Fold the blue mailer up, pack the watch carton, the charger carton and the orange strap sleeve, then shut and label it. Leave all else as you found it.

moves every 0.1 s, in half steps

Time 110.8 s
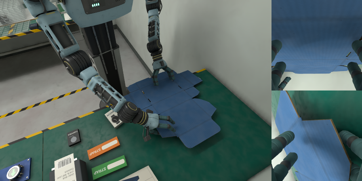C552 R529653309579561491440579508062t519461631i519539631m481539631r481461631e432592360 L538656386529568433592500540099t519557631i519443632m481443631r481557631e523586492

R496498502496496500500 L504526480t499499500i500500499
R490472514472470496500e468510496 L500522494
R484444530446442494500e442516494
R478432542434428492500m500499500 Li500501500
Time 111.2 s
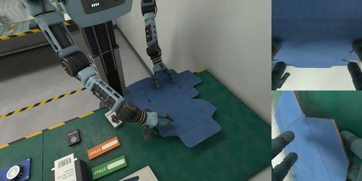C552 R528650311581559494441580490062t519461631i519539631m481540632r481461631e428593360 L539658383531561427592500540099t518558631i519442631m481443631r481557631e516589491

R476436546436428492500m500498500 Lt501499500
R476444546442432492500 Li500501501
R476448546444436492500 Lt502498501
R474452546446438492500 L500512500
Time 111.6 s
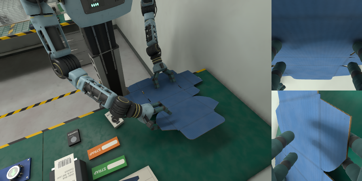C552 R524640318583555505457570443064t519461631i519541631m481539632r481461631e418595359 L539658383531561427592501540099t517558630i519443631m481443631r481557631e517589491

R470454548446440492500i500498501 Lt502497501
R468458548448442494500i500496501
R466458554448442494500 Li500500501
R462454570444442494500i500494500 Lt503496501
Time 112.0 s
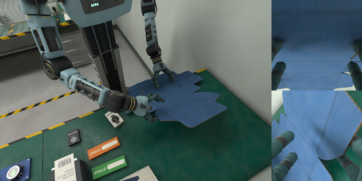C552 R519633326582556515482549415065t519461631i519541631m481539632r481461631e409595357 L538657383531561427592501539099t518559631i519443631m481443631r481557631e517589491

R456450590440442494500
R450454606438442494500i500494500
R446466616436442494500 Lt503495501
R444484620436440494500i500493500
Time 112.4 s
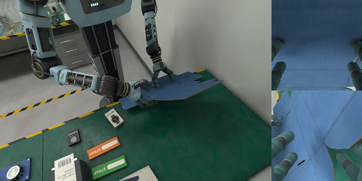C552 R511625341578559520513516402065t519461631i519542631m481539632r481461631e397594358 L538656384531561427592500539099t518559630i519443631m481443631r481557631e517588491

R444500620436442492500i500492500
R446520622440448490500 Lt503494502
R448538622444456488500i500491500
R450554616450462486500 Lt504493502
